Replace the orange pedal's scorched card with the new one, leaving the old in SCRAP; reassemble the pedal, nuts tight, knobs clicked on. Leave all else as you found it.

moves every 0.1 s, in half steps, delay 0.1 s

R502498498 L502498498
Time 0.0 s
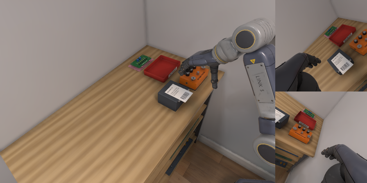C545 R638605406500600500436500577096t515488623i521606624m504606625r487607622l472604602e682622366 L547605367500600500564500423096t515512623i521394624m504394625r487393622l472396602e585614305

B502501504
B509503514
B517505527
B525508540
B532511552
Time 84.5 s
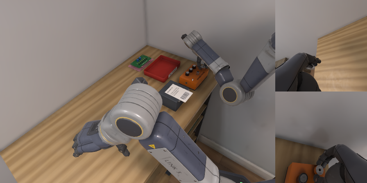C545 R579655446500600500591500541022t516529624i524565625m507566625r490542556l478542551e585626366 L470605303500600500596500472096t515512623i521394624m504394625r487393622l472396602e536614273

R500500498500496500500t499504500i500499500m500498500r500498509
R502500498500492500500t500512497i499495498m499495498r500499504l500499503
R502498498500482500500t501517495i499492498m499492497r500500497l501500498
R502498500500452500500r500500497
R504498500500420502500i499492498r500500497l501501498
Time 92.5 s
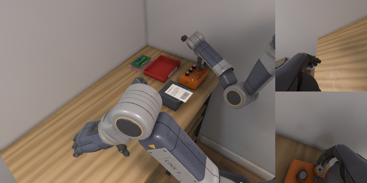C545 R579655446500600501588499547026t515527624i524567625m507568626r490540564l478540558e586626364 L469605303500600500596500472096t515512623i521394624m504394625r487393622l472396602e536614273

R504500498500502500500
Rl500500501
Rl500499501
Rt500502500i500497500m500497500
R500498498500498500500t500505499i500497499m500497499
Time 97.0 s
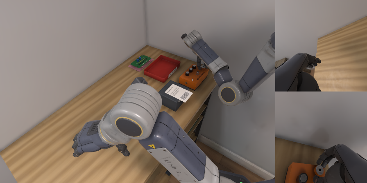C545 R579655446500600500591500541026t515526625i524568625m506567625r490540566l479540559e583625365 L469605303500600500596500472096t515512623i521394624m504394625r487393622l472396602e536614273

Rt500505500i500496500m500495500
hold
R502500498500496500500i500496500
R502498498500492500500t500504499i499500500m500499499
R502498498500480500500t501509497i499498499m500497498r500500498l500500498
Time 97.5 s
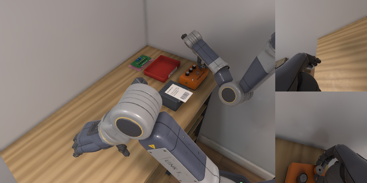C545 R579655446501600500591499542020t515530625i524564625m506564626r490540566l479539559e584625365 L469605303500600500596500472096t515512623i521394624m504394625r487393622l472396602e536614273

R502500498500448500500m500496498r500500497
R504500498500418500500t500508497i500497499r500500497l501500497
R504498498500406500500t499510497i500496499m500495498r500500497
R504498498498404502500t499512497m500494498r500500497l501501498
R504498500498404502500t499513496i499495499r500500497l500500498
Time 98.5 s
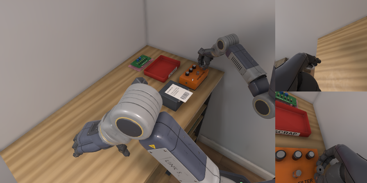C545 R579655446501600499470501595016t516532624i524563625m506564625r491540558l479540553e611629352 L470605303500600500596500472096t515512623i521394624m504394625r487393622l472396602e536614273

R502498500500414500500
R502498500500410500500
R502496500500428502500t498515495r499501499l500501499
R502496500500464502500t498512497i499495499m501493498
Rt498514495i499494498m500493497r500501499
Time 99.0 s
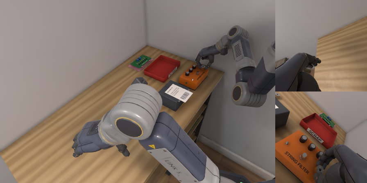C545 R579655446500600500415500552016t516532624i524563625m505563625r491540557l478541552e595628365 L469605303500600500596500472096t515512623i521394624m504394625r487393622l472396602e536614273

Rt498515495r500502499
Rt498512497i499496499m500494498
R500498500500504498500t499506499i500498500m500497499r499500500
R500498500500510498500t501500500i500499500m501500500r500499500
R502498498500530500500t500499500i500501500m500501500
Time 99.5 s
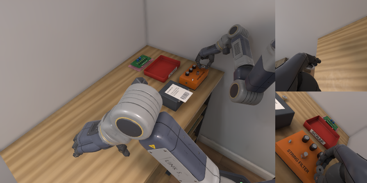C545 R579655446500600500411500545017t516531624i524563625m506564625r490542556l478542551e594628367 L470605303500600500596500472096t515512623i521394624m504394625r487393622l472396602e536614273

R502500498500562500500t500498500i500503500m500503500r500499500
R502500498500584500500t500498500i500504500m500503500
R502498496502588500500m500502500
R502498496502586500500t500498500i500501500r500500501l500500501
R500498498500586502500r500500502l500498504
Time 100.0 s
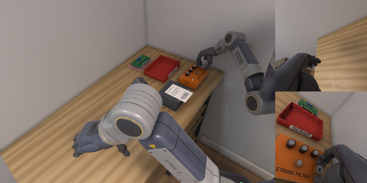C545 R579655446501600500450501587024t516528625i524567625m506567625r490541556l478542551e608629354 L470605303500600500596500472096t515512623i521394624m504394625r487393622l472396602e536614273

R498498500500588502500r500500505l500499503
R500500500500592500500r500499504l501498505
R500500500500596500500l500500503
R502498500502598500500r500500502l500500503
R502498500500598500500r500500502
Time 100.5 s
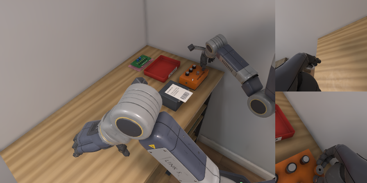C545 R579655446500600500531500595026t516527625i524567625m506568625r490540561l478540557e606629355 L469605303500600500596500472096t515512623i521394624m504394625r487393622l472396602e536614273

R502500498500598500500r500500502
R502500498500594500500t499499500r500500502l501500501
R502498500500562500500r500500502
Rr500500502
Rl500499501
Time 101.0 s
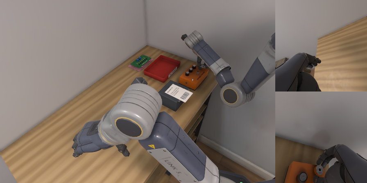C545 R579655447500600501590499543026t515526625i524567625m506568625r490540564l478540559e584625364 L469605303500600500596500472096t515512623i521394624m504394625r487393622l472396602e536614273

R504498498498500500500r500500501
hold
Rt500504500i500498500m500496500
R500500498t500505500i500496500m500495500
R500500498500498500500i500496500
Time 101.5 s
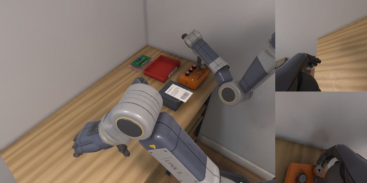C545 R579655446500600500591500541025t515527625i524567625m506567625r490540566l478539560e583625365 L470605303500600500596500472096t515512623i521394624m504394625r487393622l472396602e536614273

R502500498500492500500t501505499i499499500m500499499
R502500498500484500500t501511497i499497499m500496498r500501498l501500498
R502500498500456500500t501516495i499494498m500493497r500500497
R504500498500422500500i499493498r500500497l501501497
R504498498500406502500r500500497
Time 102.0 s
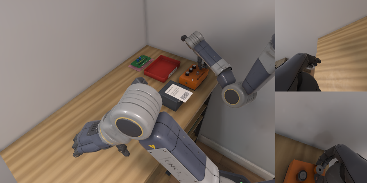C545 R579655446501600500583500556018t515531624i523564625m506563625r490540564l479539558e588627363 L469605303500600500596500472096t515512623i521394624m504394625r487393622l472396602e536614273

R502498500500404502500r500500497l501500498
R502498500500404500500r500500497l500500498
R502498500500404500500r500500497l500500498
R502498500500410502500t500512496i499494498m500495498l500500498
R502498498500414502500t500514496i499493498r500501497l500501498
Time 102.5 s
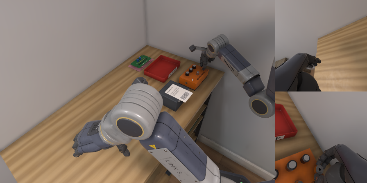C545 R579655446501600499507501600017t515532624i523564625m506563625r490540560l479540554e610629354 L470605303500600500596500472096t515512623i521394624m504394625r487393622l472396602e536614273

R502498498500416500500l500501498
R500498498500416500500m499494498
R500498498500414502500r499501499l500501499
R500498498500410502500
R500498500500418500500t499507498i500496499m500497499r500501499l500501499e424488573
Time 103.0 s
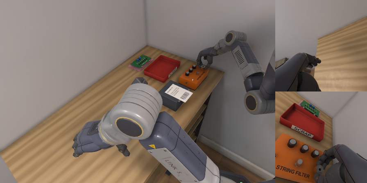C545 R580655446500600500434501575017t515532624i523564625m506563625r490541557l478541552e603629357 L470605303500600500596500472096t515512623i521394624m504394625r487393622l472396602e536614273

R500498500502452500500r500502499
Rt499510497
Rt500512497i499496499
hold
Rt500507498i500497499m501498499
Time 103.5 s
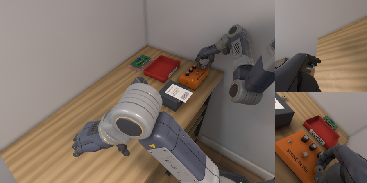C545 R580655447500600500411500545017t515531624i524564625m506563625r490543556l478542551e594628367 L470605303500600500596500472096t515512623i521394624m504394625r487393622l472396602e536614273

R500498498t500506498i500497499
R500498498500504500500t500503499i500499500m500499500
R502498496500510500500t500501500i500501500m499500500
R502498496500534500500t500499500i500502500m499502500
R502500496500566500500t500498500i500503500m500503500
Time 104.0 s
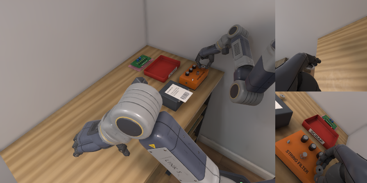C545 R579655447500600500412500548019t514530624i524564625m506563625r490543556l478542551e594628366 L469605303500600500596500472096t515512623i521394624m504394625r487393622l472396602e536614273

R502500496500582500500t501498500m500503500
R502496498500586500500i499500500
R500496498500586500500i500499500
R500500498502586502500
R500500500502588502500
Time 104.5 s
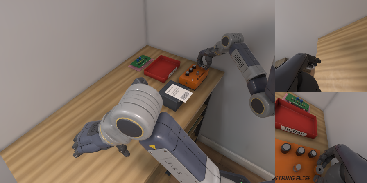C545 R579655446501600499466501594024t515527625i523567625m506567625r490543556l478542551e610629353 L470605303500600500596500472096t515512623i521394624m504394625r487393622l472396602e536614273

R500498500500592500500t500499500r500499501l500500501
R500498500500596500500i500501500r500498504l500499503
R500500500500598500500t500499500r500499504
R502500500500598500500r500500504l500500503
R502498498500598500500m501500500r500500504l501499504
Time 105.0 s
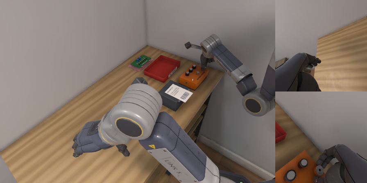C545 R579655446500600500550500587026t515527625i524567625m506567625r490542559l478541553e602629357 L469605303500600500596500472096t515512623i521394624m504394625r487393622l472396602e536614273

R502498498500592500500r500500503e395472536
R502498498498556500500l500500502
R502500498498520500500r500500502l500500502
hold
hold
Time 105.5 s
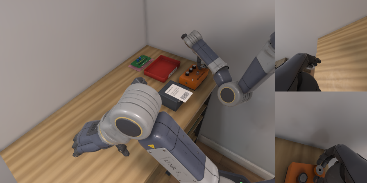C545 R579655446500600500591500542026t515526625i524567625m507567625r490542563l478541558e582625364 L469605303500600500596500472096t515512623i521394624m504394625r487393622l472396602e536614273

R502498498r500499501l501499501
hold
Rt500505500i500496500m500495500r500499501
R500500500500498500500
R500498500500494500500t500501500i500501500m499500500
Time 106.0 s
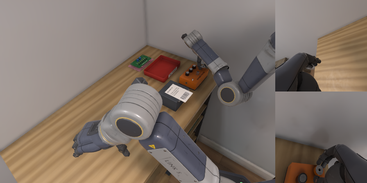C545 R579655446500600500591500542024t515527625i524566625m507566625r490541565l479539559e582625364 L469605303500600500596500472096t515512623i521394624m504394625r487393622l472396602e536614273

R500498498500490500500t501505498i500499499m500499499
R502500498500468500500t501510497i499496499m500496498r500500497l500500497
R502500498500434500500t502514495i499493498m500493497
R502498498500412502500t501513496r500500497l501500497
R504498498500406502500t501513496i499493498r500500497l501501498
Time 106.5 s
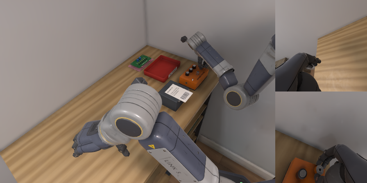C545 R579655446501600500576500565017t515532624i524564625m506564625r490540563l479539557e590627361 L469605303500600500596500472096t515512623i521394624m504394625r487393622l472396602e536614273

R502498500500404500500t500509498i499495499m500496499l501501498
R502498500500404500500m500495499r500500497l500500498
R502498498500406502500m500496499l500500498
R502498498500412500500t500511497r500501497l500500498
R502498498500416500500t500513496i499494498m500495498l500501498
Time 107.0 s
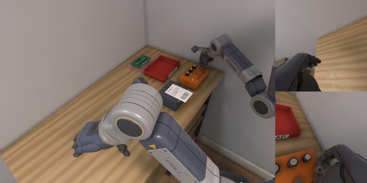C545 R579655446501600500505500600017t516532624i524564625m506563625r490540560l479540554e611629353 L470605303500600500596500472096t515512623i521394624m504394625r487393622l472396602e536614273

R502498500500416502500t500514495i499493498m500494497
R502498500500414502500r499501498l500501499
R500498498500412500500l500501499
R500498498500412500500t499514496r500501499
R500496500500438502500
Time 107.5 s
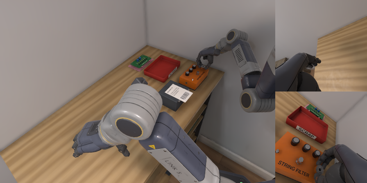C545 R579655446501600500426501567017t516532624i524564625m506563624r490542556l478541551e599629359 L469605303500600500596500472096t515512623i521394624m504394625r487393622l472396602e536614273

R500496500502474500500
hold
R500496498500500500500
R500498498
Rt500512496i499495498m500495498r500501500
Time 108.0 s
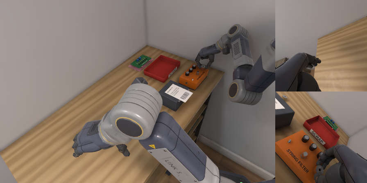C545 R579655447500600500410500544017t515532624i524564625m506563624r490542556l478542551e593628367 L470605303500600500596500472096t515512623i521394624m504394625r487393622l472396602e536614273

R500498498500504500500t500505498i500498499m500498499
R500498498500512500500t500499500i500501500m500501500r500499500
R500498496500540498500t500498500i500502500m500502500r500499500
R502500496500572498500t500498500i500503500m500503500
R502498496500586500500
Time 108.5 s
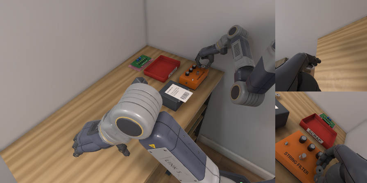C545 R579655447501600500418501557021t515529624i524565625m506564624r490542556l478542551e596628363 L469605303500600500596500472096t515512623i521394624m504394625r487393622l472396602e536614273

R502496498502586502500i500500501
R502498498502586502500t500499500i500499500
R500500498500586500500m500499500
R500500500500590500500
R500500500500594500500
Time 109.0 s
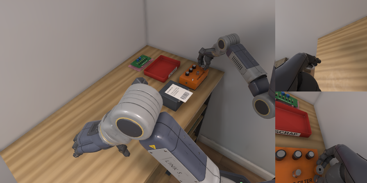C545 R579655446501600500484501599024t515528624i524566625m506566624r490542556l478542551e612629353 L470605303500600500596500472096t515512623i521394624m504394625r487393622l472396602e536614273

R500498500502596500500r500500501l500500501
R502498500502598500500r500499502
R502498498500598500500l500499501
R502498498498598500500t500499500i500501500m500501500r500500502l501498502e387476535
R502500500500586500500r500500502l500499503
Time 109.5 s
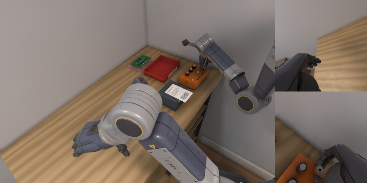C545 R579655446500600501567499574023t515528624i524566625m506566625r490541558l478541552e595628359 L469605303500600500596500472096t515512623i521394624m504394625r487393622l472396602e536614273

R500500498500548500500i500501501r499501504l500500503
R504498498498516500500r499500504l500500503
R504498498
R502498498500500500500m500500501r500500502l500500502
Rr500500502
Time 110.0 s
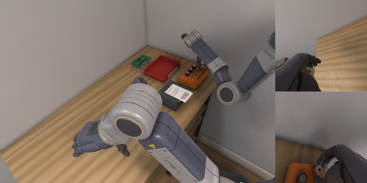C545 R579655446500600500591500541025t515527624i524567626m506567625r490541563l478540557e582624364 L470605303500600500596500472096t515512623i521394624m504394625r487393622l472396602e536614273

Rt500504501i500495500m500496501r500499503l501499503
R502502498500498500500m500495500
R502502498500496500500t500501500i500498499m500499499
R502500498500492500500t500500499i499498499m500498499
R502498498500478502500t500502500
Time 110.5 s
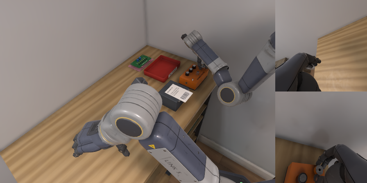C545 R579655446501600500590499543020t515529625i524564626m506564626r490540566l479539560e582625364 L469605303500600500596500472096t515512623i521394624m504394625r487393622l472396602e536614273

R502498498500444502500t500504499
R502498498500416500500t501510498i499495499m500496499r500500498l500500498
R502498498500406500500t501516495i499492498m500493497r500500497l501500497
R502498498500404500500t501516495m500492497
R504498498500404500500t500515495i499491497r500500497l501501497
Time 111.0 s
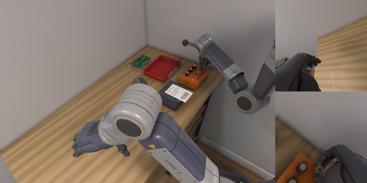C545 R579655446500600500553500585017t516531624i523563625m506564625r490540564l479539558e599629357 L469605303500600500596500472096t515512623i521394624m504394625r487393622l472396602e536614273

R502498498500406502500t500514496i499492498r500500497
R502498498500410502500t500513496l500500498
R502498498500414500500i499493498r500500497l500500498
R502498498500416500500t500511497i499494498m500494498l500500498
R502498500500416502500t499510497r500501497l500501498
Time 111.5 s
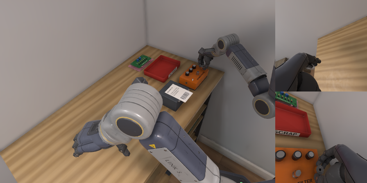C545 R579655446501600500470500595017t516532624i524563625m506564625r490540560l479540554e611629353 L470605303500600500596500472096t515512623i521394624m504394625r487393622l472396602e536614273

R502498498500414500500t499509498i499495499l500501498
R502498498500410500500r500501498
R502498500500428500500t500507498i500496499m500495498r500501498l500501499
R502496500500464500500t500505499i500498500m500497499r500502499
Rm500498499r500501501l501500501
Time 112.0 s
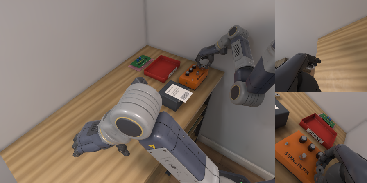C545 R579655446500600500412500548018t515530625i524562625m506563625r490541557l478541552e593628366 L469605303500600500596500472096t515512623i521394624m504394625r487393622l472396602e536614273

Rt499505498i500499499r500500502l501499502
Rt499505499r500499503
Rt499503499m500498499l500499502
hold
R502498498502506500500t500501500i500499500m500499500r500500499l500500499
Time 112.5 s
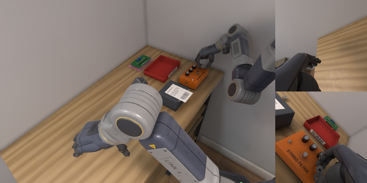C545 R579655446501600500410501544019t515530625i524563625m506564625r490541559l479540554e592627367 L470605303500600500596500472096t515512623i521394624m504394625r487393622l472396602e536614273

R502498498502518500500t500499500i500501500m500501500
R502500496500546500500t500498500i500503500m500503500
R502500496498572500500t500497500i500504500m500504500
R502498498500582500500
R502498498502582502500m500501500
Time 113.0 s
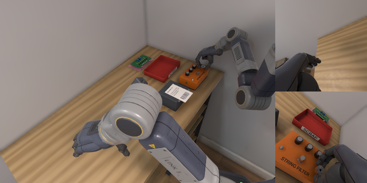C545 R579655446501600499429501571024t515528625i524566625m506567626r490541558l478540553e600629358 L469605303500600500596500472096t515512623i521394624m504394625r487393622l472396602e536614273

R500498498502584502500r500500502l501499503
R498498500502586502500m500499500l500499504
R498498500500588500500l500499503
R500500498500594500500i499500500r500500502l500500502
R500500500500598500500l501500502
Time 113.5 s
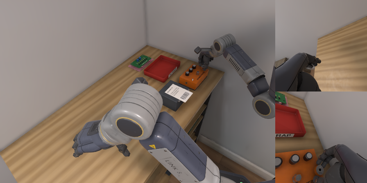C545 R579655446500600500501500600026t515526625i524567625m506568626r490541560l478539556e611629353 L470605303500600500596500472096t515512623i521394624m504394625r487393622l472396602e536614273

R502498500500598500500r500500502
R502498498500598500500r500500502l500500502e393486529
R502500498500598500500l500500502
R502500498498586500500r500500502
R502498500500548500500
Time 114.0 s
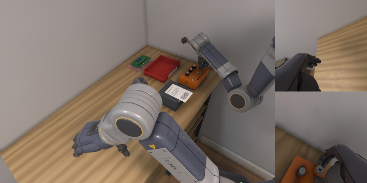C545 R579655446500600501580500560026t515526625i523567625m506567626r490541564l479539559e588627360 L469605303500600500596500472096t515512623i521394624m504394625r487393622l472396602e536614273

R502498498500516500500
Rr500499501
hold
hold
R500500500500498500500t500503500m500498500
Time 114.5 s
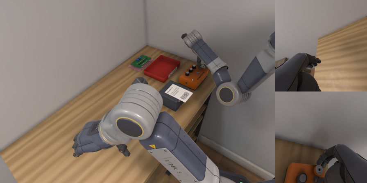C545 R579655446500600500591500541026t515526625i523567625m506567626r490540566l479539560e581624364 L470605303500600500596500472096t515512623i521394624m504394625r487393622l472396602e536614273

R500500500500496500500t500505500i500496501m500495500
R502500500500492500500
R502498498500482500500t500501500i500500499m500499500
R502498498500452500500t501506498i500499498m500497498l500500499
R502500498500420500500t501511497i500497499m500495498r500500497l501500497
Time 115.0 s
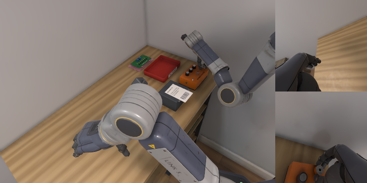C545 R579655446501600500588499548020t515529625i523565626m506564626r490540566l479539560e583625363 L469605303500600500596500472096t515512623i521394624m504394625r487393622l472396602e536614273

R504498498500406500500t501512496i499495499m500494497
R504498498500404502500t500510497m500495498r500500497l501500497
R502498500500404502500t500511497i499495499r500500497l500500497
R502498500500404500500t500512496i499494498m500494498
R502498500500410500500t500514495i499493498r499500497l500500498
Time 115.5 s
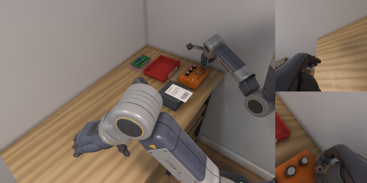C545 R579655446500600500523500597017t516532624i523565625m506563625r491540562l479539556e608630355 L470605303500600500596500472096t515512623i521394624m504394625r487393622l472396602e536614273

R502498498500414500500t500515495r499500497l500501498
R502496498500416500500l500501498
R500498500500416500500t499514495m499494497r500501498l500501498
R500498498500414500500
R500498498500410502500
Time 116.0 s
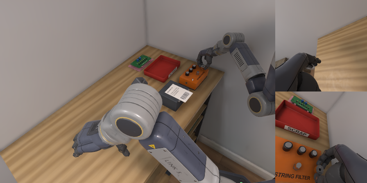C545 R579655446501600500445501583017t516532624i523564625m506563625r490540558l478540552e606630355 L469605303500600500596500472096t515512623i521394624m504394625r487393622l472396602e536614273

R500496500500422502500r500501499l500501499
R500494500500456500500
hold
Rr500502499
R502496496
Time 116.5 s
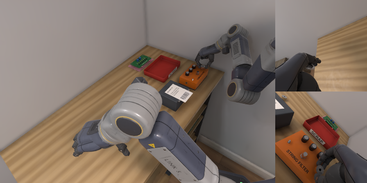C545 R579655447500600500410500544017t515532624i523564625m505563624r490541556l478541551e592627367 L469605304500600500596500472096t515512623i521394624m504394625r487393622l472396602e536614273

Rt500509498i500496499m500497499r500501500
R502496496500506500500t500501500i500499500m500499500r500499500
R502498496500524500500t500499500i500501500m500501500
R502498496500554500500t500498500i500502500m500502500r500499500
R502498496500578498500
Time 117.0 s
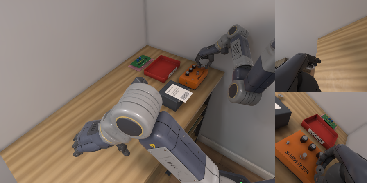C545 R579655447500600500414500551019t515530624i523565625m505564625r490542556l478541551e593628365 L469605303500600500596500472096t515512623i521394624m504394625r487393622l472396602e536614273

R502498496502584500500
R502498498502582502500i500499500m500499499
R502498498500584502500
R500500500500586500500
R500498500502578500500m500498499
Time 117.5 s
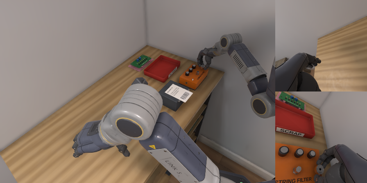C545 R579655446500600500473500596023t515529624i524567625m505566625r490542556l478541551e611629353 L470605303500600500596500472096t515512623i521394624m504394625r487393622l472396602e536614273

R500498498502546500500
R502498498m500499500
hold
hold
hold
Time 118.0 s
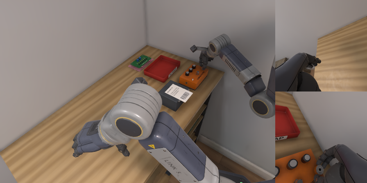C545 R579655446501600500509500600022t515529624i524566625m505566625r490542556l478541551e610630354 L469605303500600500596500472096t515512623i521394624m504394625r487393622l472396602e536614273

Ri500501500m501501500r500499505l501498504
R502500498500498500500t500502500i500499500m501500500r500499510l501498509
R502500498500492500500t501506499i500497500m501498500r500499507l501499506
R502498498500482500500t501510498i499495499m500495499r499501500l500501500
R502498498500456500500r500500497
